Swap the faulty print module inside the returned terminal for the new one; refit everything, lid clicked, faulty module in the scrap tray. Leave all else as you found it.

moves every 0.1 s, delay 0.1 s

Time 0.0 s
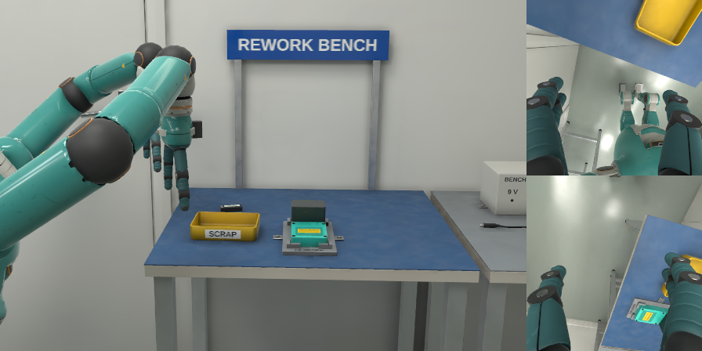C514 R462582552500600500474500597126t500425646i512574647m488574647e443547484 L435585636499600500525500403126t500575645i512426647m488426647e380552678

hold
B501499500
B502496501
B503493501
B505489502
B508485503
B510481504
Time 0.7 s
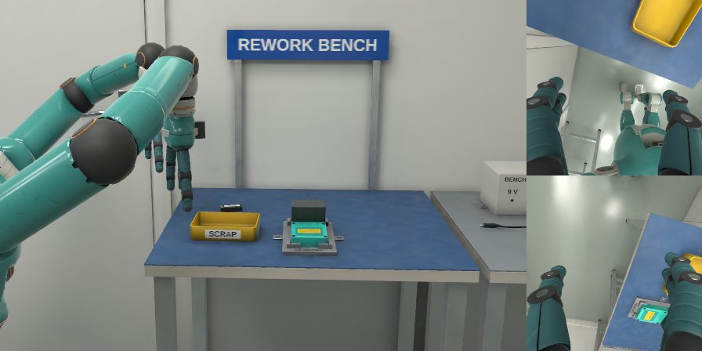C514 R463581550500600500473500596126t500425646i512574647m488574647e445547482 L437584634500600500526500403126t500575645i512426647m488426647e381552676

B511479504
B512476504
B514473504
B515470505
B516468506
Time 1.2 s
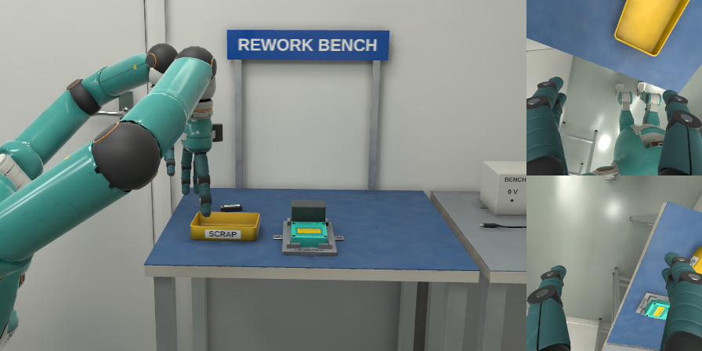C514 R473581541500600500472500596126t500425646i512574647m488574647e456547474 L445584625500600500527500404126t500575645i512426647m488426647e389552666

B517467506
B518465507
B519464507
B519463507
B519462506
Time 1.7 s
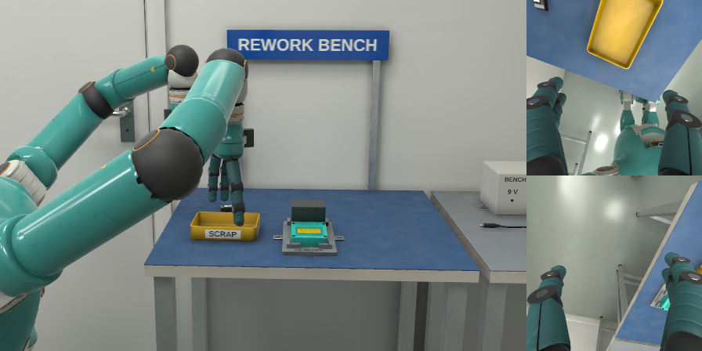C514 R488582529500600500470500595126t500425646i512574647m488574647e472547461 L458585612499600500529500404126t500575645i512426647m488426647e400552652

B520462507
B520462507
B519463507
B518464506
B518466506
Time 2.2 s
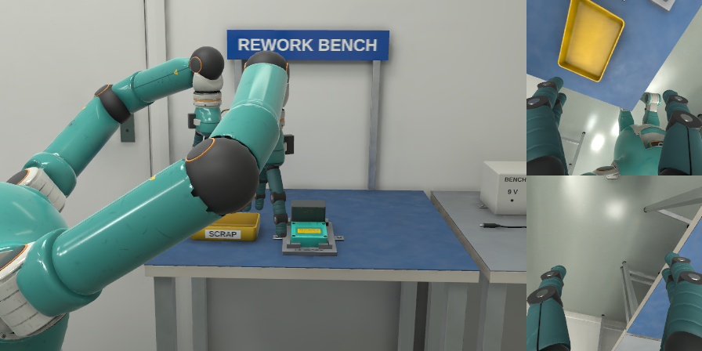C514 R504582516500600500467500594126t500425646i512574647m488574647e490547447 L472585598499600500532500405126t500575645i512426647m488426647e414552636

B517467506
B516469506
B515471506
B513474505
B512477504
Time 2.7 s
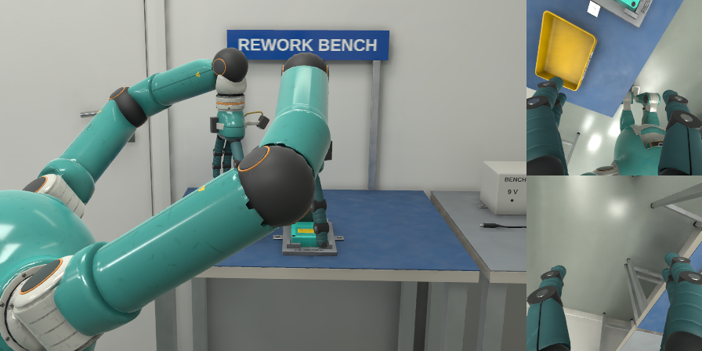C514 R519582505500600500465500594126t500425646i512574647m488574647e506547436 L485584586499600500534500406126t500575645i512426647m488426647e425552623

B510480503
B509482503
B507486503
B505490502
B503494501
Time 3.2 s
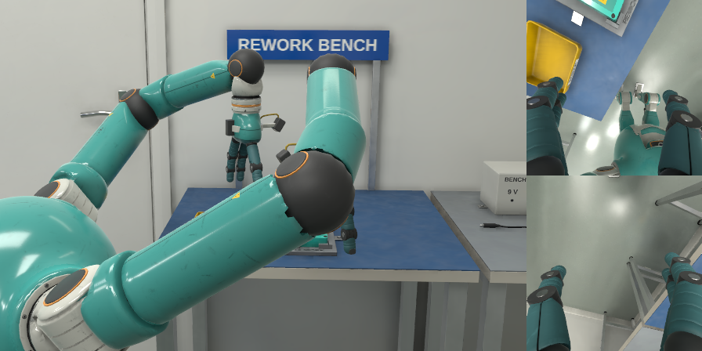C514 R527582498500600500464500593126t500425646i512574647m488574647e516547429 L492585579499600500535500406126t500575645i512426647m488426647e432552616

B502497501
B505497505
B512494514
B522490525
B532485536
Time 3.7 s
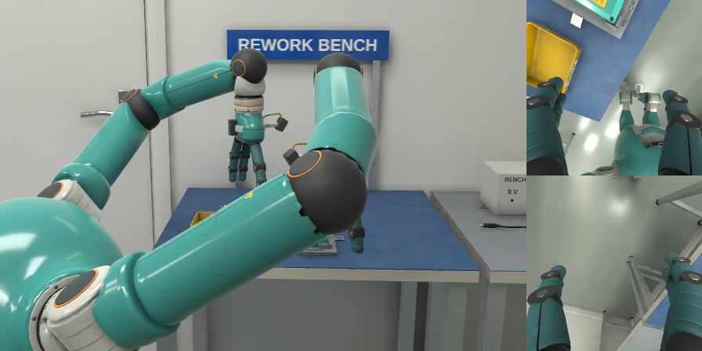C514 R530581500500600500462500592126t500425646i512574647m488574647e521547430 L494584580500600500537500407126t500575645i512426647m488426647e434552615

B541482546
B548479554
B554477560
B558476564
B560475567
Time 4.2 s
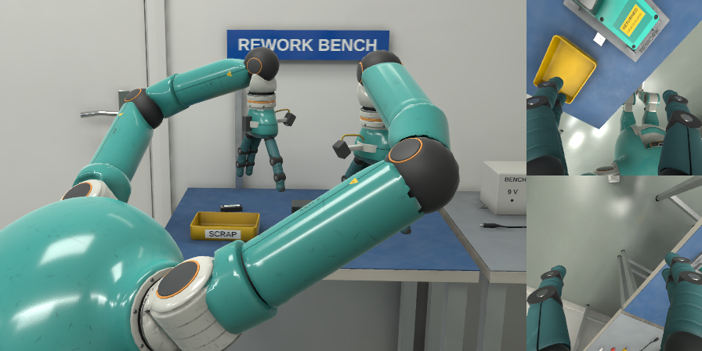C514 R551581523500600500446500584126t500425646i512574647m488574647e554547453 L500584595500600500554500416126t500575645i512426647m488426647e434552618

B560475567
B558476566
B554478562
B549480556
B543482548
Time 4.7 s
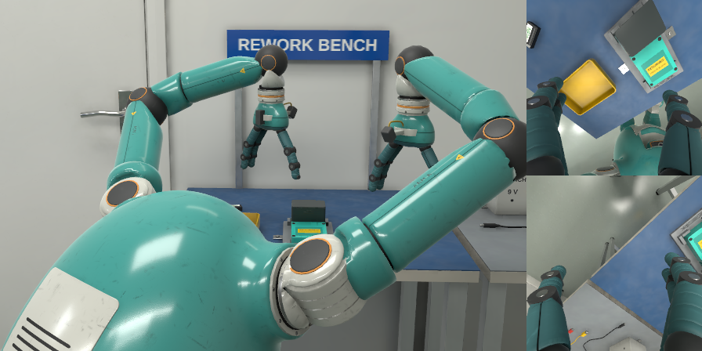C514 R572582561500600499426500567126t500425646i512574647m488574647e592547494 L505585618499600500573500432126t500575645i512426647m488426647e435552624

B535484539
B526488530
B516493519
hold
hold
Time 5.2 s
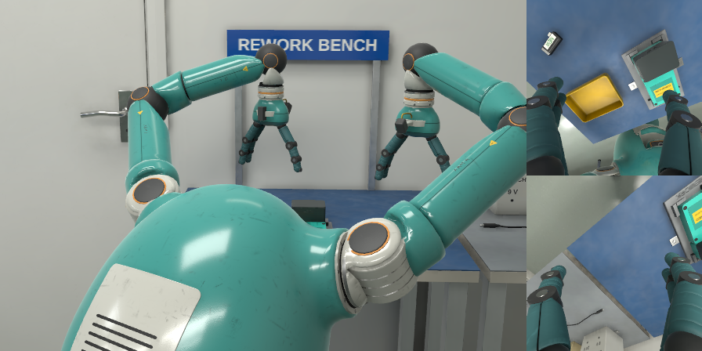C514 R579582583500600499418500557126t500425646i512574647m488574647e607547520 L504585631499600500582500442126t500575645i512426647m488426647e434552627

hold
hold
hold
hold
hold
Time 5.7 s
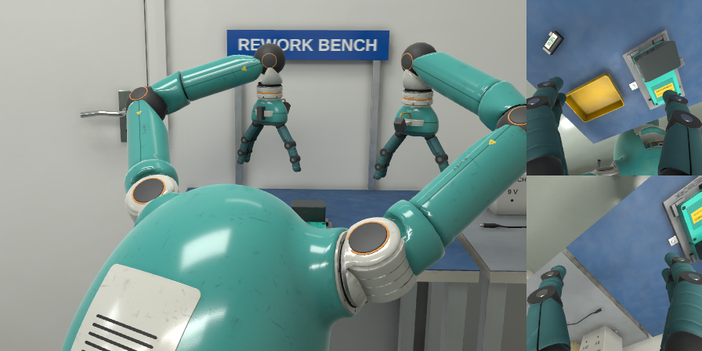C514 R578582583500600500418500557126t500425646i512574647m488574647e607547519 L504585630499600500582500442126t500575645i512426647m488426647e434552627

R482505507505494501500t500504500i500496500m500496500 L507504497500495500500t500496500i500504500m500504500
R464511514509489502500t500512500i500488500m500488500 L514509495500489500500t500488500i500512500m500512500
R458513516511487502500 L517511494500488500500t500488500i500512500m500512500
R459512517511487502500t500510499i500490499m500490499e499509515 L517510493500488500500t500490500i500511500m500511500
R459512517511487503500t500507499i500490499m500490499 L517510493500488500500t500493500i500504500m500504500
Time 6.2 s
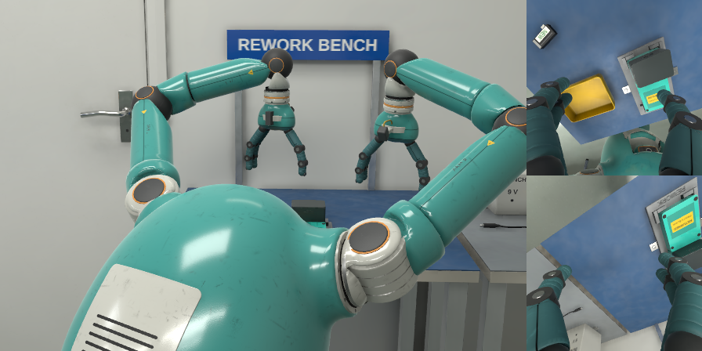C514 R566585588497599510411493545111t500435646i512563647m488563647e607548523 L509588629499600500588500453112t500565646i512436647m488436647e438552627

R459512517512487503500t500506500i500496500m500496500 L516511494500488499500t500495500i500504500m500504500
R459512516512486502500t500506500i500495500m500495500 L517511494500488499500t500501500i500502500m500502500
R458512516511486503500t500498501i500496501m500496501e493505516 L517510493500487500500t500493502i500511501m500511501
R459513516511487503500t500509502i500487501m500487501e492504516 L517510493500487500500t500499500i500502500m500502500
R460513516511487503500t500502500i500499500m500499500e492506517 L516510494500488499500t500492500i500506500m500506500
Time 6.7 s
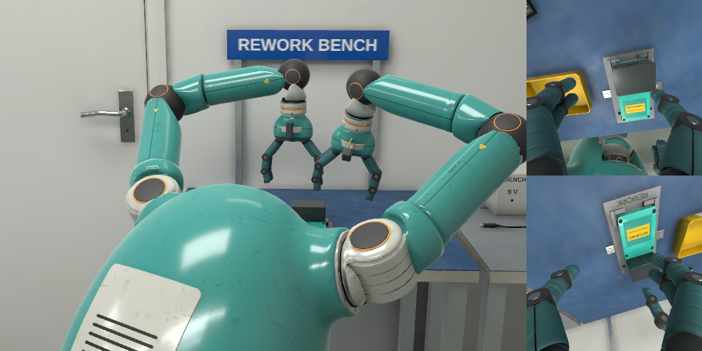C514 R542592597487595529403482518094t500443646i512554647m488554647e604552532 L518593625499600500597501476098t500559646i512444647m488444647e445551628

R464515514511487503500t500504500i500498500m500498500 L516510494500488499500t500482499i500513500m500513500e514505503
R472517511510488502500t500499498i500505499m500505499 L515509494500489500500t500500499i500500499m500500499
R485511506507493501500t500499499 L510506496500493500500t500507499i500494499m500494499
R495504502
R499500500i500501500m500501500
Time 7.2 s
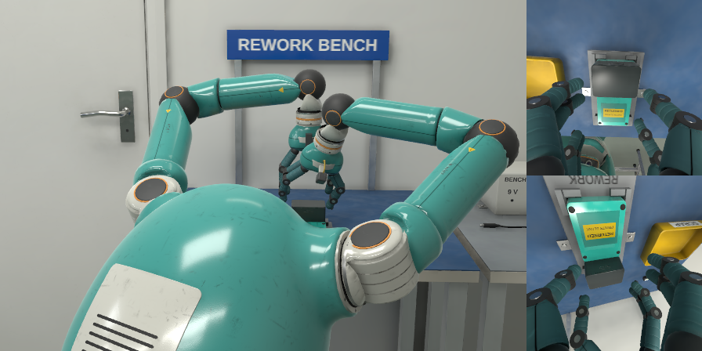C514 R525599604477588542403477493089t500446646i512552647m488552647e601556539 L526598622500600500600500496085t500552646i512450647m488450647e452552629

hold
Li500499500m500499500
hold
R500501501t500505500i500496500m500496500 L500502500
R500506503500499500500t500513500i500488500m500488500 L500511501
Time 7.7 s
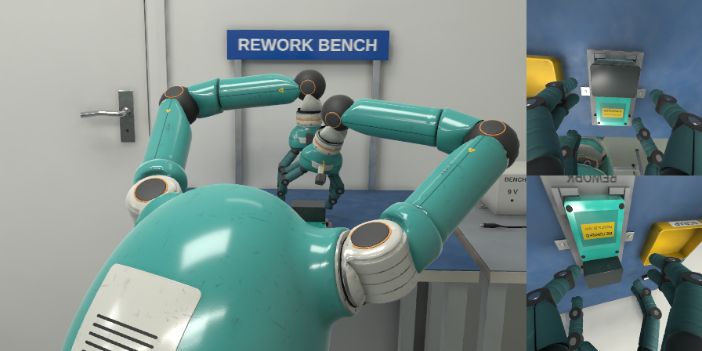C514 R525599604476587542403477493090t500446645i512553647m488553647e601556539 L526598622500600500600500496096t500557646i512444646m488444646e452552629

R500511505t500512500i500488500m500488500 L500520501
R499513506500499500500i500488500m500488500 L500524501
R498514506t500504500i500488500m500488500 L500523500
R498513505500499500500t500503500i500488500m500488500 L500519500
R498510503t500506500i500489500m500489500 L500513500
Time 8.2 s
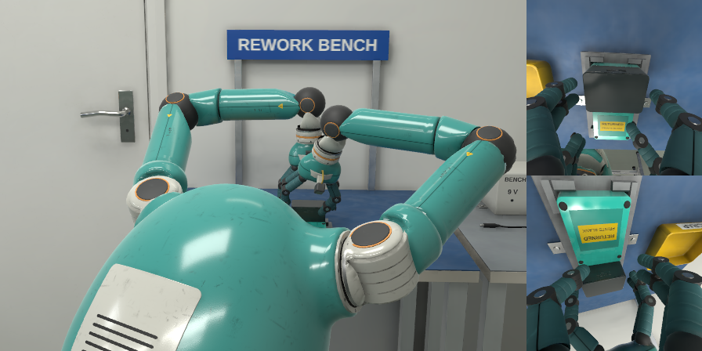C514 R524606607476588542403477492061t500459645i512536647m488536647e601560542 L526609622500600500600500496096t500557646i512444646m488444646e452556631

R497510502t500511500i500495500m500495500 L500506500
R497510502t500505500i500499500m500499500
R498508502t500508499i500493499m500493499
R500505501t500503500i500498500m500498500
R500504500t500507499i500495499m500495499 L500500500
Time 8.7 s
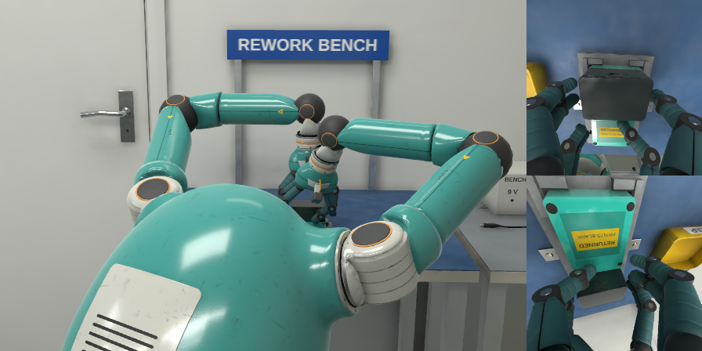C514 R523611608475588542403477491041t500469645i512527646m488527646e600562544 L526612623500600500600500496096t500557646i512444646m488444646e452558631

R500504500t500516496i500489497m500489497
R499504500t500502500i500499500m500499500
R499504500t500497501i500504501m500504501
R500504501
R500506501t500492503
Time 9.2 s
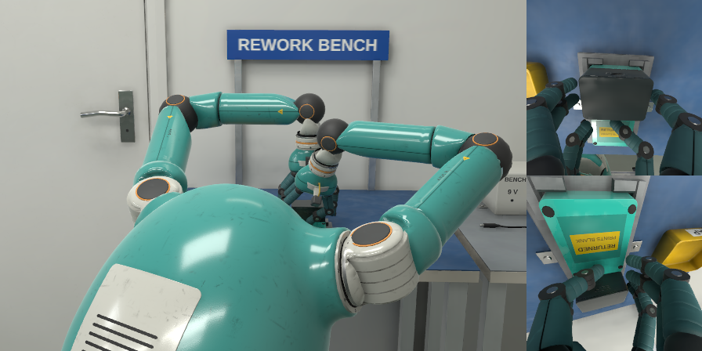C514 R523612608475587542403477491029t500478643i512524646m488524646e600563544 L526612622500600500600500496096t500557646i512444646m488444646e452558631

Rt500491503
Rt500490503
Rt500489503
Rt500488503
Rt500487503
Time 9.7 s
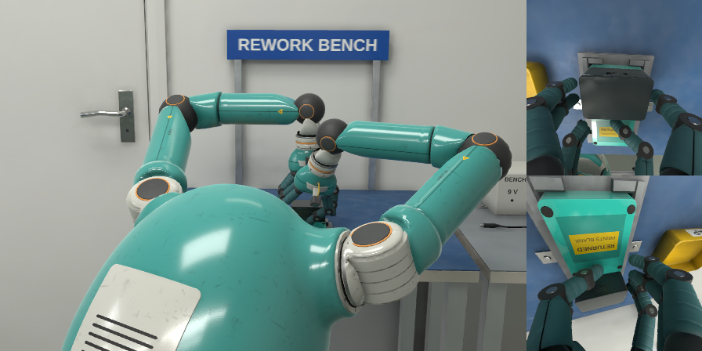C514 R522612608476587542403477491033t500477644i512527647m488527647e600563545 L526612622500600500600500496096t500557646i512444646m488444646e452558631

Rt500486504 Lt500495500i500505500m500505500
Rt500485504 Lt500487500i500513500m500513500
Rt500485504 Lt500488500
Rt500484503 Li500513500m500513500
Rt500484503 Lt500504500i500501500m500501500
Rt500483503 Lt500491500i500509500m500509500
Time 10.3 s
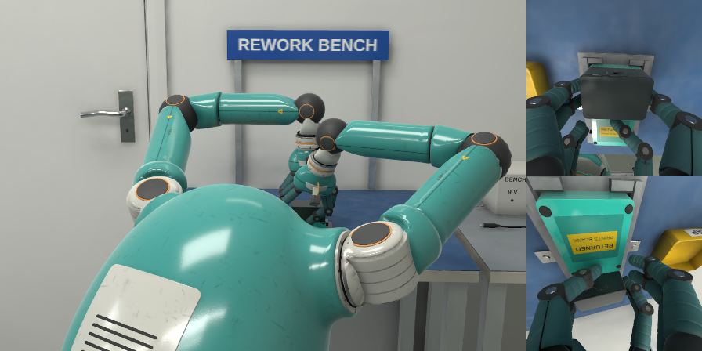C514 R522611608475587542403477491035t500475645i512527647m488527647e600563545 L526611622500600500600500496075t500548646i512456646m488456646e452558631

Lt500477497i500517498m500517498
Rt500483503 Lt500470496i500524497m500524497
R503508501
Rt500483503 Lt500467493i500529495m500529495
Rt500483502 Lt500466493
Rt500483502
Rt500483502
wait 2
Rt500485502
hold
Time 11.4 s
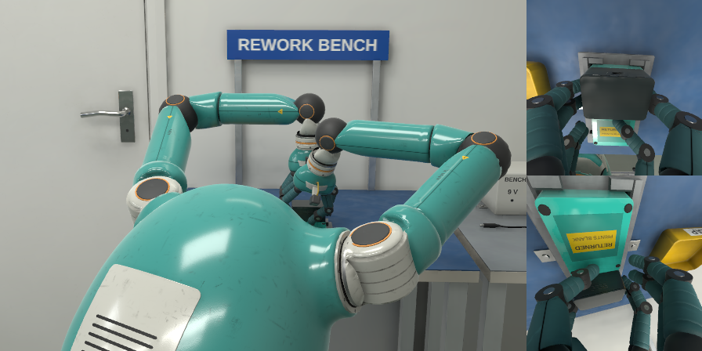C514 R522611608476587543403477491038t500472645i512527647m488527647e600563545 L526611622500600500600500496072t500547645i512458647m488458647e452558631

Rt500486502
hold
Rt500487502
hold
Rt500488502
hold
Rt500488502
Rt500489502 L501501501
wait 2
Rt500489502 L501498501
Rt500490502 L501495501
L501493501
L501493501
L500494500
Rt500490503 L500495500
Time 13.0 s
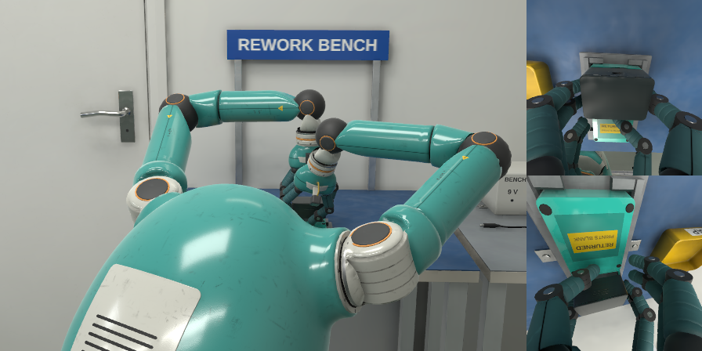C514 R522611608476587543403478491038t500472645i512527647m488527647e600563545 L526609623500600500600500496072t500547645i512458647m488458647e452557631

L500497501
L501499501
Rt500490502
hold
R502507500t500499502i500496500m500496500 L500499501
R504497498t500510501i500488500m500488500e502497496 L500490501
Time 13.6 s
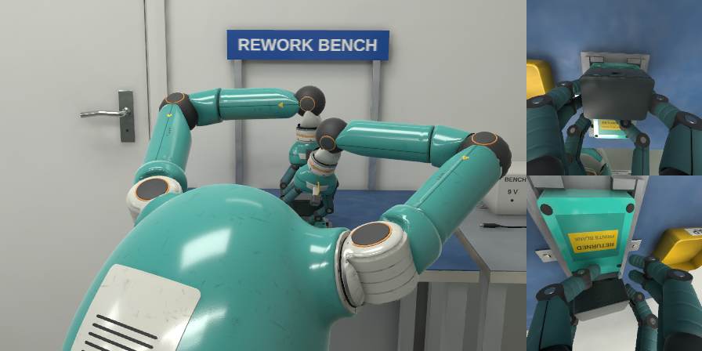C514 R522611608476587543403478491037t500473645i512527647m488527647e600563545 L526607623500600500600500496072t500547645i512458647m488458647e452556631

R506485496t500507499i500494499m500494499e502491492 L500481504
R505471496498500500500t500519493i500486496m500486496e499486492 L499481520e499494497
R507467497496501499500t500529486i500478492m500478492e496485495 L497487539e498500500
R519475503493501497500t500500501i500499501m500499501e496489497 L496494551e499505503
R534485509489501495500t500497503i500501502m500501502 L496500554e502506503
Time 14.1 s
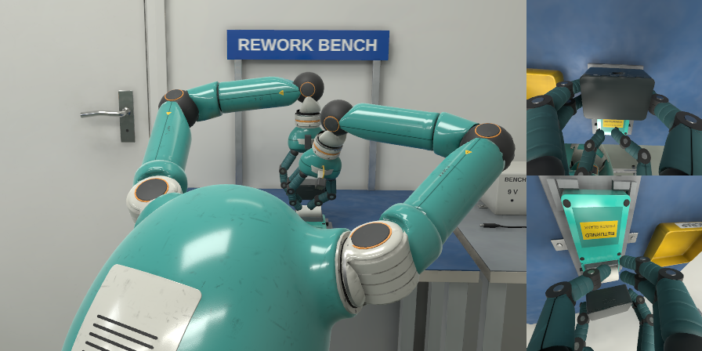C514 R525601606477589539403478492002t500492640i512511643m488511643e600557541 L525600632500600500600500496072t500547645i512458647m488458647e452555630

R543493512488502494500t500486507i500508504m500508504 L497501554
R545498513489502494500i500504502m500504502 L497502552
R545500513490501494500 L497512548
R545499512490501494500 L498525540
R545499512490501493500 L499539524500500499500
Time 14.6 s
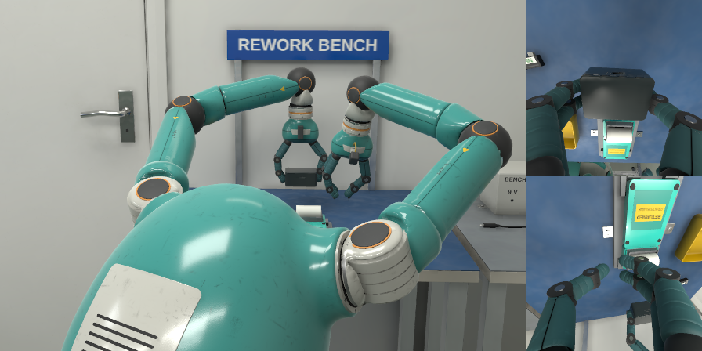C514 R548597612487597521401487498013t500484645i512514646m488514646e599557543 L523602660500600499600500496072t500547645i512458647m488458647e456559632

R546500513490502493500e488497511 L500546508
R545500513489502494500 L500535501
R542499512490501494500 L500518500
R526501507 L500507500
R509501502499501498500
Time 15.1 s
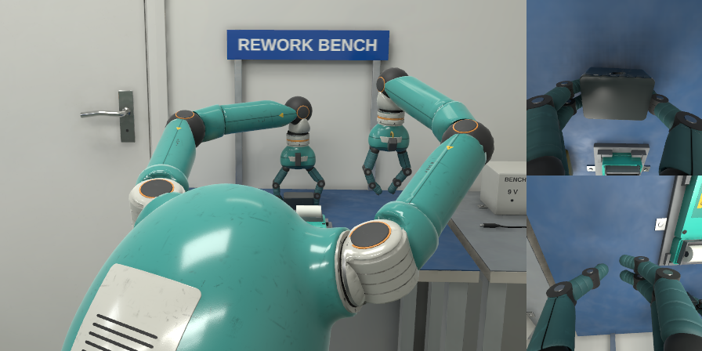C514 R573597619498600501400498502014t500484645i512515647m488515647e592558549 L522619666501600499600499496072t500547645i512458647m488458647e454567635

hold
hold
hold
hold
Lt500483498i500515498m500515498
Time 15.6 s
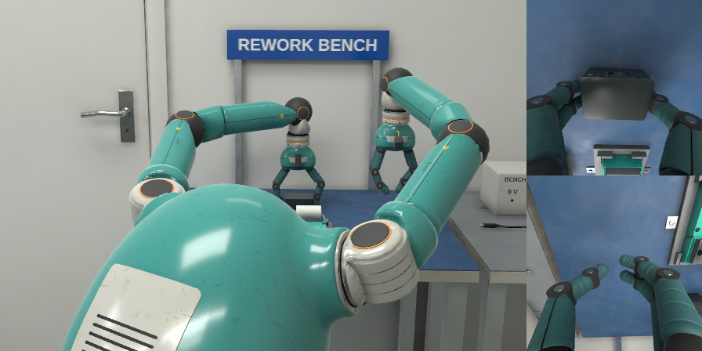C514 R575597620500600500400500503014t500484645i512515647m488515647e591558550 L522620666501600499600499496073t500548645i512458647m488458647e454567635

L500501500t500501500i500500501m500501500
Lt500501500i500499500m500499500
L500498499t500502500i500497500m500497500
L500489499t500502500i500496500m500496500
L500478500t500506500i500491500m500491500
L501469499i500493500
L501466495t500502500m500495500
L501473479e497484494
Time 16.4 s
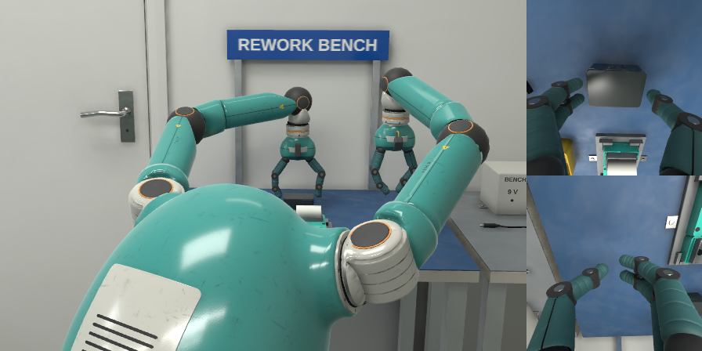C514 R575597620500600500400500503014t500484645i512515647m488515647e591558550 L522611666501600499600499496087t500554645i512450647m488450647e455564634

L502483462
L503492453t500499500
L503498450500499501500
L503500450
L504501450
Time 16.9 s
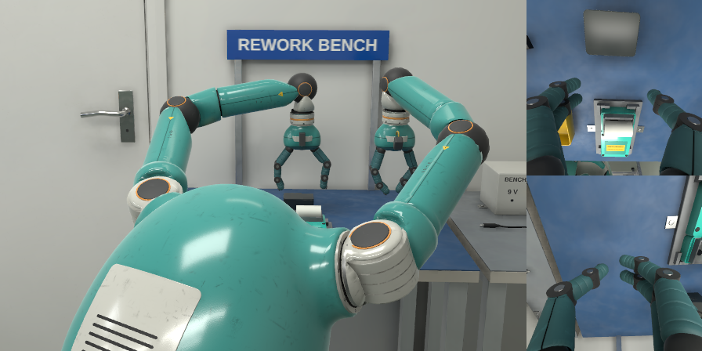C514 R575597620500600500400500503014t500484645i512515647m488515647e591558550 L524603646501600500600499496088t500553645i512449647m488448647e452558631

L504503450e501492496
L503504454e503490495
L501503473e503496498
L500501492
L500501500
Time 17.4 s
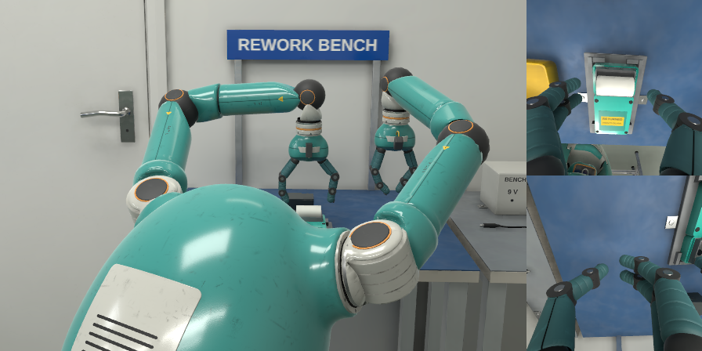C514 R575597619500600500400500503014t500484645i512515647m488515647e591558550 L526604623500600500600500496088t500553645i512448647m488448647e452554630

hold
L500502500t500496500i500504500m500504500
L501511501500501500500t500488500i500512500m500512500
L501521501m500512500
L500521501t500491500i500512500m500512500
